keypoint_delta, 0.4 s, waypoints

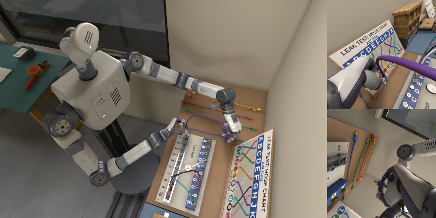R 54 1040 619, 96 28 5, -5 0 100, 2, tips 18 34 106, 19 57 108, 7 45 62, -11 43 55, -22 42 50. L 237 999 517, -25 92 -29, -60 8 79, 2, tips 15 -36 124, 16 -60 125, 7 -45 63, -10 -43 56, -22 -42 50. Base. Camera 1203, -7 81 58, 100 8 0

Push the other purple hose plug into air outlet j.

R500500500499499505499499496t501511495i503488493m500500500r500500500l500500500 L499500501504499495499499502t502486496i502513496m500500500r500500500l500500500 B500500372
